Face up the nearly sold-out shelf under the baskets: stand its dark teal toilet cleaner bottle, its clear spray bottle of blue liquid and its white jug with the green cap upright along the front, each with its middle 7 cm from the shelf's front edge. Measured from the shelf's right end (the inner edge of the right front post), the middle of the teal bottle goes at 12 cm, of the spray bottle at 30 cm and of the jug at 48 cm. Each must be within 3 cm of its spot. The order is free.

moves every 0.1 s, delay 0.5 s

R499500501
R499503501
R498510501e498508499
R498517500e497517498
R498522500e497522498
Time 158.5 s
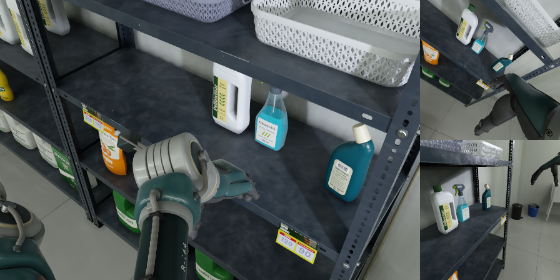C541 R502634361500600501562499578096t515488623i521606624m504606625r487607622l472604602e484585258

R499520500e498521499
R499515501e498517499
hold
R499501501
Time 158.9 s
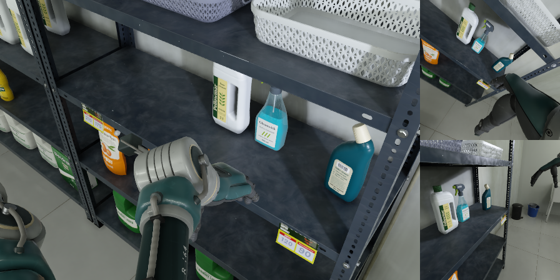C541 R502637361500600501562499578096t515488623i521606624m504606625r487607622l472604602e484586258

hold
hold
hold
hold
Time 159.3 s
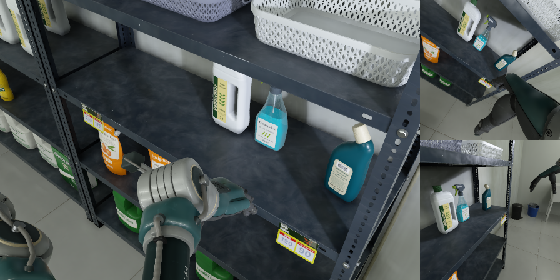C541 R502644361500600501562499578096t515488623i521606624m504606625r487607622l472604602e484595258

Rt500496499i500505498m500502499r500501500
Rt500488494i500514493m500509495r500506497l500502498
Rt500481489i500519488m500514491r500513492l499507495
Rt501481486i500519486m500520485r500520486l498516487
Rt501486488i500514488r500515489l497519483
Rt499493493i500507492m500510491l498514486
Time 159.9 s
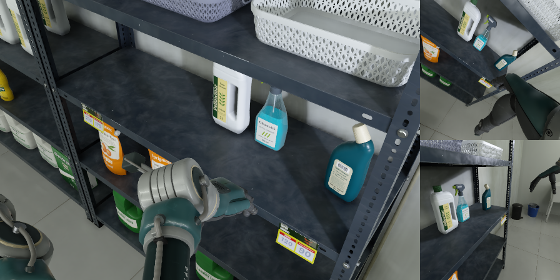C541 R503644361500600501562499578096t515488623i521606624m504606625r487607622l472604602e484595258

Rt498497497r500506495
Rt500499499m500502499r500504496l500504495
R499501502500500499500t500503503i500496504m500497503r500495504l502496504
R504505505499498497500t501509507i500490509m500491508r500491507l502495506
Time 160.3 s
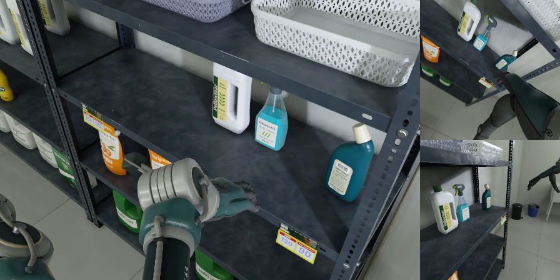C541 R503644361500600501562499578096t515471613i521623615m504620617r487619614l471610599e484595258

R509511509497496493500t500512509i500488510m500488510r500489509l501495505
R515517513496494489500t500508506i500498501m500499500r500497502
R518521516495492486500t500517509i500492503m500496501r500497502l500499501
R520521515493490486500t500498499i500498501m500497502l500498502
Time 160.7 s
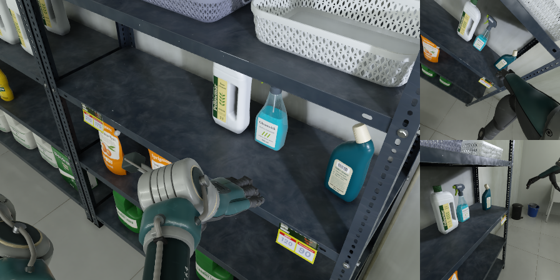C541 R503644361500600501562499578096t515464607i521630607m504630608r487630605l470623586e484595258

R521519512492489486500t500497498i500497503m500497503
R520515509492488487500t500495497m500498503r500499501
R518513507491487487500t500506502i500497501m500498500
R515512506491487488500t501524508i500487504m500492502
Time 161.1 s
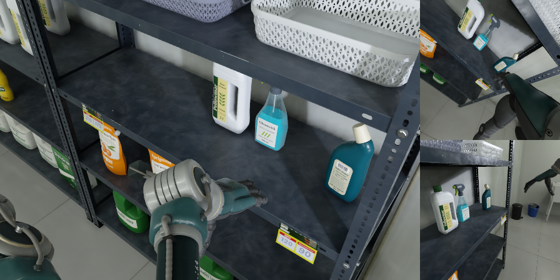C541 R508649365511599497557496582096t515475615i521621615m504622615r487620613l471617592e489598262

R514511505490487489500t500503502i500498501m500499501
R513509504490487490500t500493498i500504499m500502501
R513508504490487490500
R512508503489488490500
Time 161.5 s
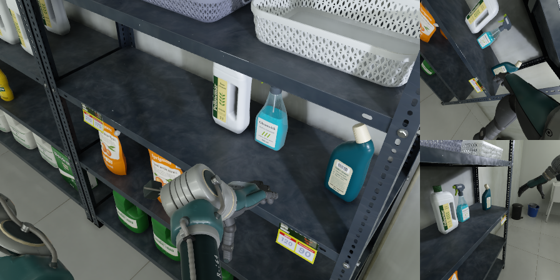C541 R518657369531595490542496591096t515476616i521617617m504619618r487619614l472615594e498607269

R511508502489488490500
R511508503489487490500
R511507503489487490500
R510507503488488490500
